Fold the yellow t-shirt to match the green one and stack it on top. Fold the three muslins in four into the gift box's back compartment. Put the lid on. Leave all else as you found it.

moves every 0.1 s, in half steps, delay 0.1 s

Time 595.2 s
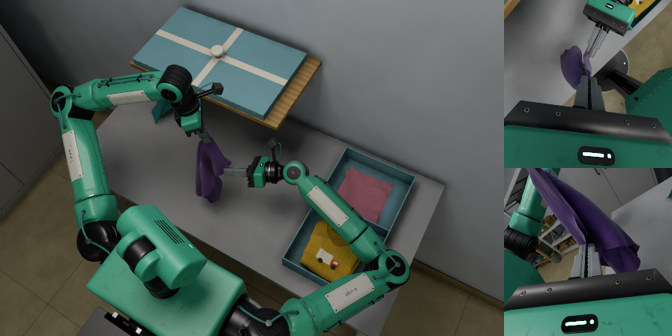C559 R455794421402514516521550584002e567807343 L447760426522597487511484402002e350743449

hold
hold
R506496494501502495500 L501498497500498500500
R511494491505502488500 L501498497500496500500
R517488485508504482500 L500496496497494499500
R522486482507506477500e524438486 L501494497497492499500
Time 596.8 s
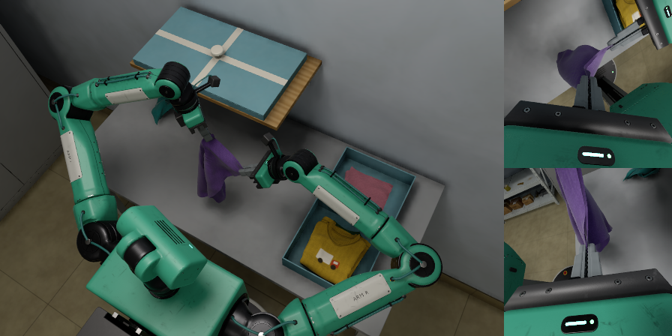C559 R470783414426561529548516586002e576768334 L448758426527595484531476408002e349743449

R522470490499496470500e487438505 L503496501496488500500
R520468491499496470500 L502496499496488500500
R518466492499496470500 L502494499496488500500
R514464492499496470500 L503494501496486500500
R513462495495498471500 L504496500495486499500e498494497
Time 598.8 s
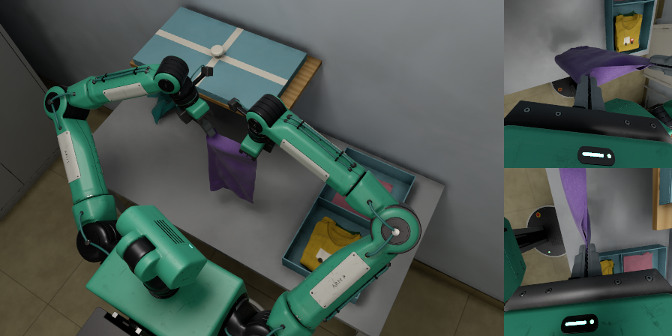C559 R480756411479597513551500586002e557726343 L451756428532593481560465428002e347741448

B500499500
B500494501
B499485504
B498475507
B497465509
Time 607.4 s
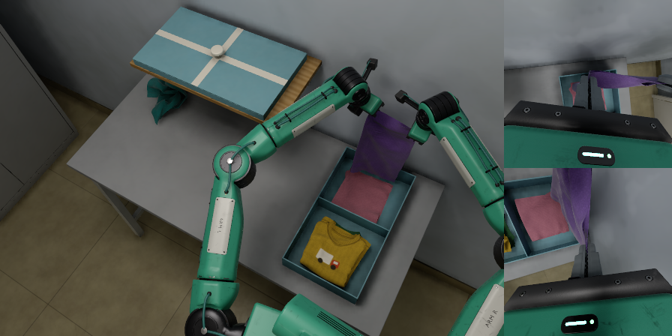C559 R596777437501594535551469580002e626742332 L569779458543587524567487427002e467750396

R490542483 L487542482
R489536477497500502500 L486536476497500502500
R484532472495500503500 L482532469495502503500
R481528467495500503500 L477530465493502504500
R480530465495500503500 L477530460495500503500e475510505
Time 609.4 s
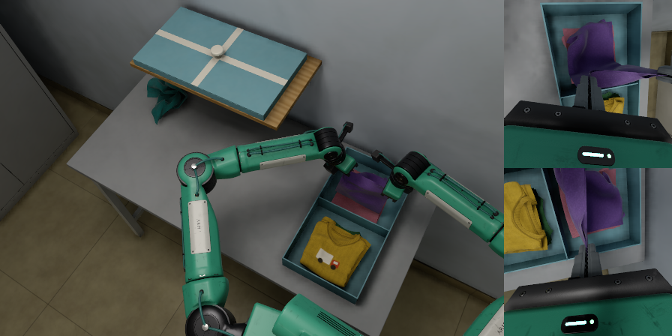C559 R579815409491597521552487584002e640755324 L550817427535593509566482427002e440762399

R487530473497498502500 L484528472496500505500
R487522478497498502500 L489522477
R490516483497500502500 L490518483497500502500
R495508491 L494510490
R498502497
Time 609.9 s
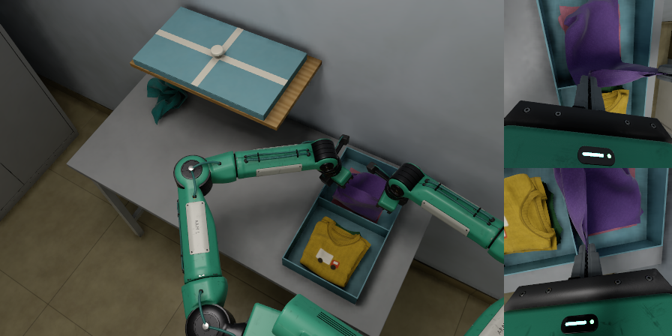C559 R575822403489598517552491585002e642759324 L546824420533594505567481428002e437766399

hold
hold
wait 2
L497496499
hold
hold
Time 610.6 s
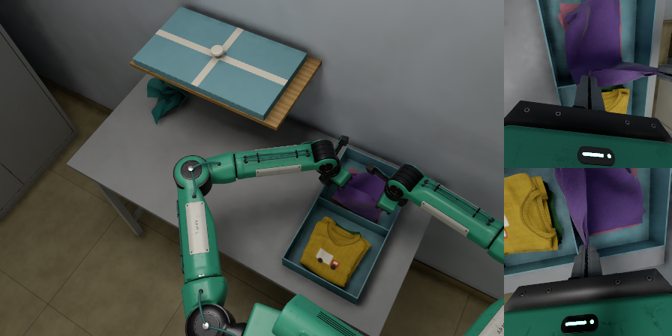C559 R575823403489598517552491585002e642759324 L546825420532594505567481428002e436766399

hold
R503488505502500499500 L506488506502500499500
R508476514 L511476515503500498500
R515462521503500498500 L515462521505500497500
R519454528507500496500e490478503 L517454529507500496500
R522448534506500494500e485474506 L520446535509498495500e522478501
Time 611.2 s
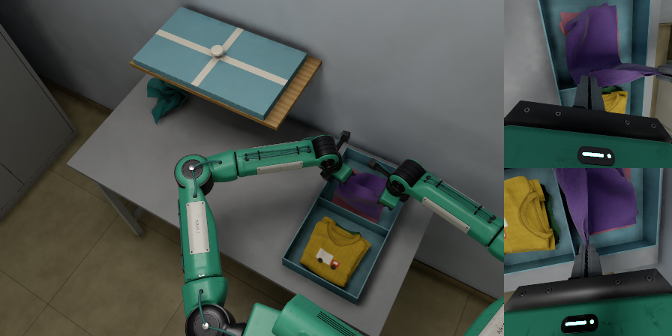C559 R577819406490598518552490585002e641757324 L548820423534594507566481428002e438765399

R521448536506502494500e484480509 L522446538509498495500e526478501
R522446538507502496500e484482509 L525444539509500495500e531480501
R522448538507500496500 L524446537507500496500
R524446537507500496500 L525444539507498496500
R524448537507502496500 L525446539509498495500
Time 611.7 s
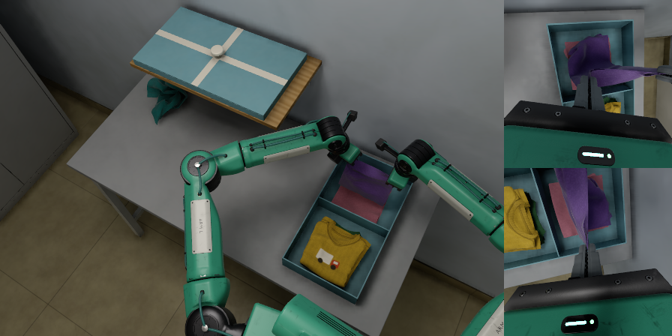C559 R583805416494597524552483584002e638751326 L554806434538592513566483427002e444759399

R524448537509502495500 L523448540509498495500
R523448540509500495500 L523448540507500496500
R523448540507500496500e476482514 L523446540507500496500e543482498
R522448538507500496500 L525446539507500496500e544480495
R521446536507502496500 L524446537510502497500e544482495
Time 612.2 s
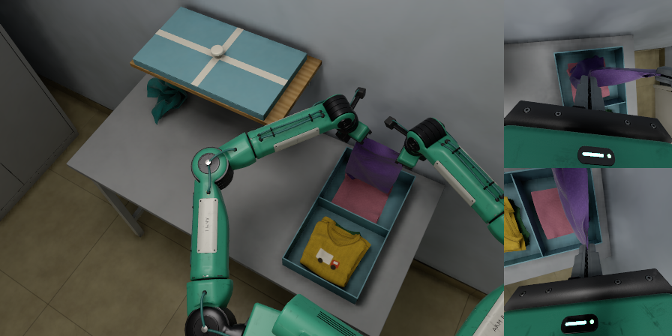C559 R590791427498595530551476582002e633746328 L561792445541589519566485426002e453754399

R522446534507502496500 L522444538512506497500e543486494
R521448532507500496500 L521444536515508498500e543486494
R517452529507500496500 L519450533513510499500e544488493
R513460522505500497500 L514458524511508498500
R510472513503502498500 L509470516509506499500
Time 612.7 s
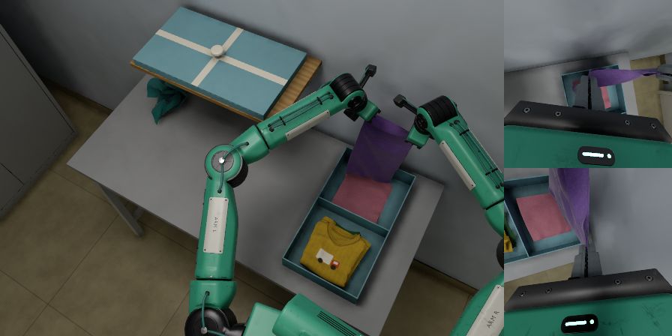C559 R595777437501594535551469581002e627741331 L567778456544586525561492421002e463749397

R504484507 L504482507
R500494500502500499500
R499498498 L499498498
hold
hold
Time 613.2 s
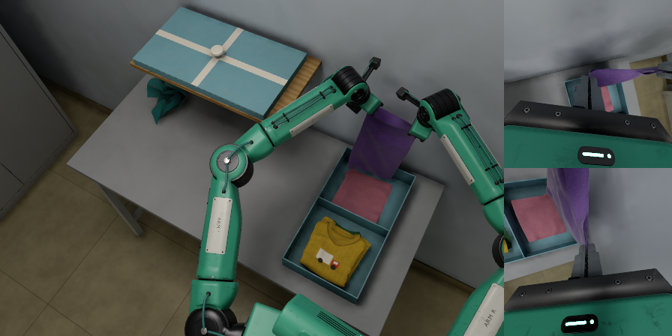C559 R597774439502593537551468580002e625740332 L569774458545585527559495420002e466748396

hold
hold
hold
hold
hold
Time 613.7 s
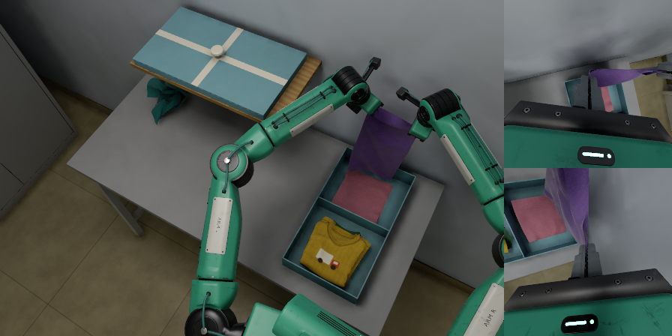C559 R597774439502593536551468580002e625740332 L569774458545585527559495420002e466748396

hold
hold
hold
hold
hold
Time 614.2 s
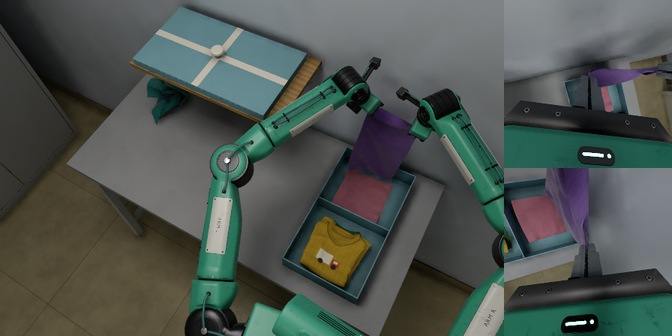C559 R597774439502593536551468580002e625740332 L569774459545585527559495420002e466748396

hold
R497502495 L502504503499498498500
R496510493 L504510507498494497500
R498518492 L507518508497490495500
R497524490 L505522504495488496500
R492526486498500501500 L497526495496492498500
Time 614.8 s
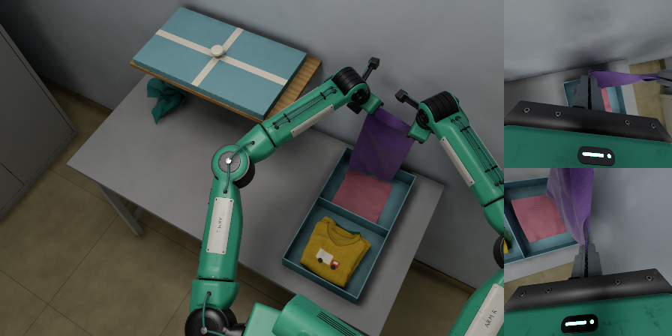C559 R596776438502593537551468580002e626741332 L570777460546584528562492422002e466750396

R490526483497500502500 L491528484496496500500
R488524479 L484526477494496501500
R486520476498500501500 L484520472494498501500
R484518472497500502500e509504495 L482516469495500503500e480502502
R484516472e507502496 L482516469495500503500
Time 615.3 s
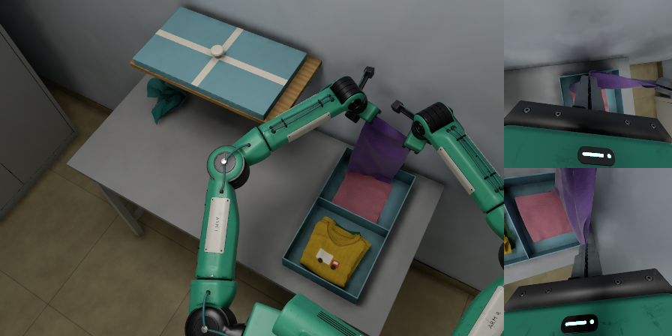C559 R594784434501594535551470580002e630744330 L568784457545586526566488426002e462753398

R487518473498500501500e509506495 L482518469495500503500
R486520476497500502500 L481520472493500504500
R487520478 L484520472493500504500
R487520478497498502500 L484520472495500503500
R489520477 L484522472495500503500
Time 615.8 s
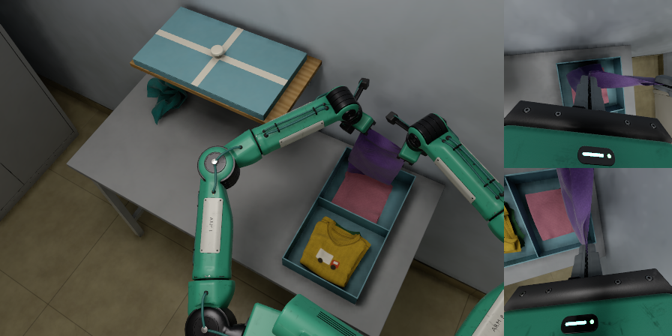C559 R590789428500595532552473581002e633745328 L563790449542588521566486427002e456754398

R486520476497500502500 L484522472495502503500
R487522478497500502500 L484522472
R487522478497500502500 L485522474497500502500e487504501
R487522478497500502500 L486524476
R489522477497500502500 L485524474497500502500
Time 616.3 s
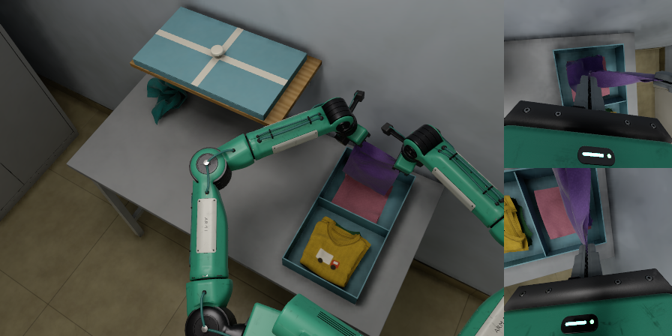C559 R586796422498596529552476582002e636747326 L559796442540590517566484427002e450756399

R488522479497500502500 L485524474
R488522479497500502500 L486524476498502504500
R487522478495498503500e503508501 L486524476498502504500
R487524478 L486524476497500502500
R490524478497500502500 L486524476497500502500
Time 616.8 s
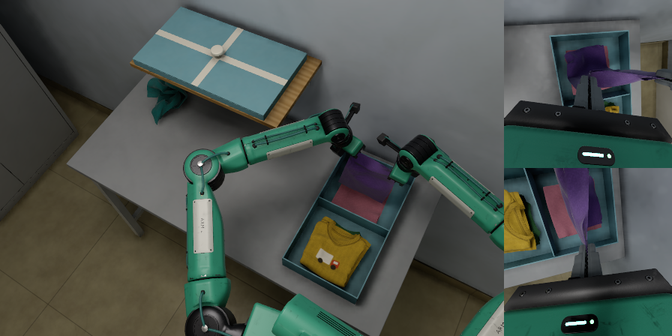C559 R583802417495597526552480583002e638750325 L556803436538591515566484427002e445758399

R490524478497500502500 L486526476497500502500
R488524479497500502500 L486526476497500502500
R487524478497500502500 L486524476497500502500
R487524478497500502500 L486524476495500503500
R487524478497500502500 L486524476495502503500
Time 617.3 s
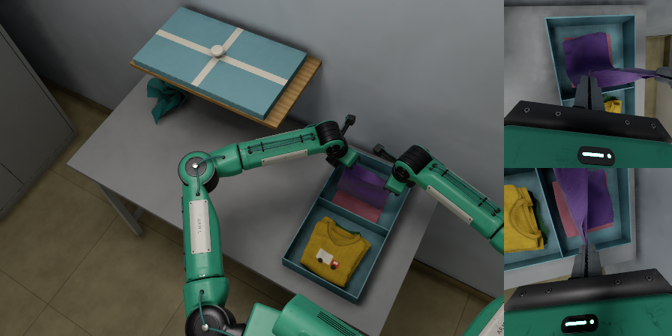C559 R580809412494597523552484584002e639753325 L552811430537592512566483427002e441761399

R487524478495500503500 L488524475495502503500e493506500
R488524479 L486524476497500502500
R490524478497498502500e501508502 L486524476497500502500
R489524477497498502500 L486526476495500503500
R488524479497500502500 L487524478495500503500
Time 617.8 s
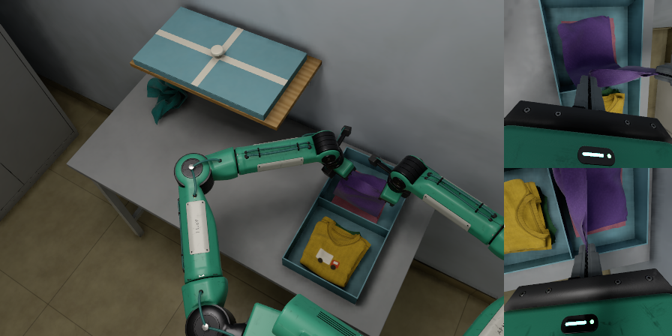C559 R577817406492598519552488585002e641755324 L548818424535593508566481428002e438763399

R489524481497500502500 L488524479
R491518484497500502500 L490518483497502502500
R495512487 L492512486
R498504492
hold
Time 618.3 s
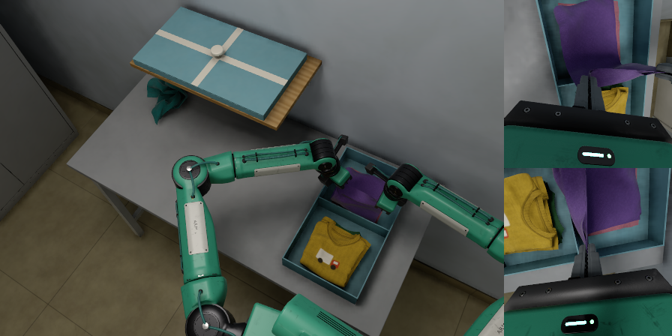C559 R575822402490598517552491585002e641758324 L546824419533594504566480428002e435766399

R499498498 L501498497
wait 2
L499498498
R500500500498500501500 L501500502501500502500
R503502505 L503502510
R508508514498500501500 L507508517501498502500
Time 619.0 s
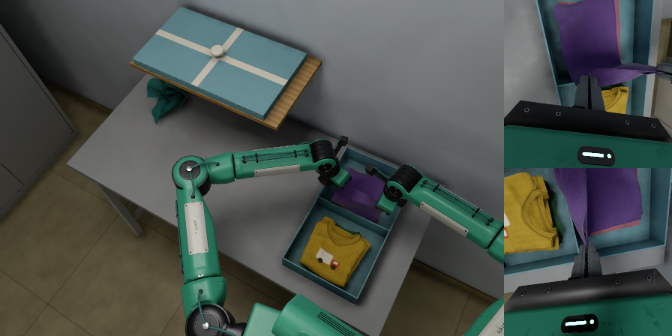C559 R575823402490598516552491585002e641758324 L546824420533594504566480428002e436766399

R510512522498500501500 L511512523502498503500
R512516525497500502500 L514514529505498504500
R513518527497500502500 L516516532
R514518529498500504500 L516518532504498502500e533508504
R514518529498498504500 L515518533502494503500e534506503
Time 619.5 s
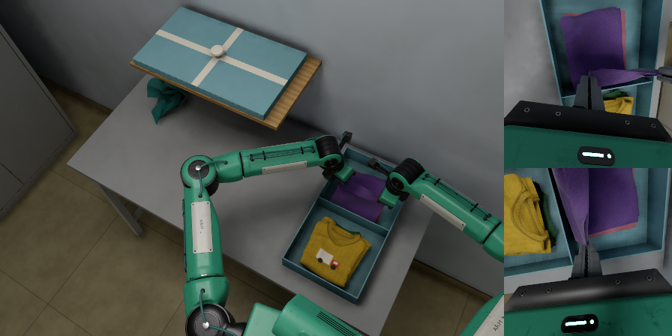C559 R578827408488598513552495585002e639762327 L549828427530595506567483428002e442768400

R514520529497498502500 L515518530501494502500e534510503
R514520529 L515520530501494502500e532516502
R513522530497500502500 L514520531503492501500e534516503
R513522527 L514520531503492501500e533512501
R512524525498500501500 L514522529500492500500
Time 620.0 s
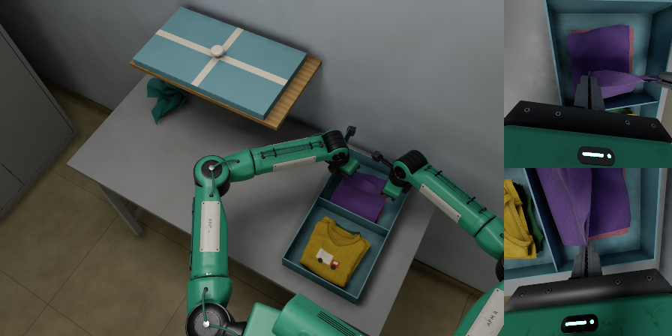C559 R582833417486598510551499586002e636767331 L553834436528596509572485432002e450770401

R513524527497500499500e475518521 L514522529500492500500
R513526527e474516522 L513524527503494501500
R511526526498500497500 L512526528503494501500
R511530523 L511528526502494499500
R509530523500500496500 L511526523502492499500
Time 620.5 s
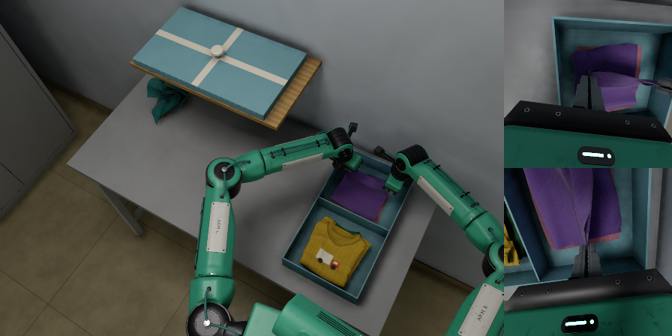C559 R585840425486599507551501586002e630771336 L557841444527596511576486436002e457774401

R509530520 L510526522
R508532518498500497500 L508528518500496500500
R509534516498500497500 L507528517500494500500
R505534513498500497500 L506528515
R505530509 L504524511500496500500
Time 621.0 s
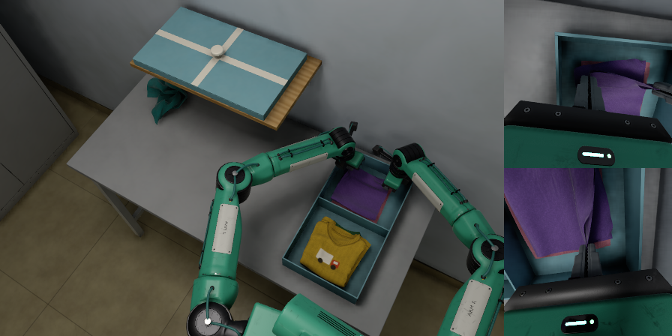C559 R588849431489599506551501586002e624778341 L560849450527596512579486441002e464780400

R501522506501500497500 L502516508
R501514502 L501510502
L500504500
hold
hold
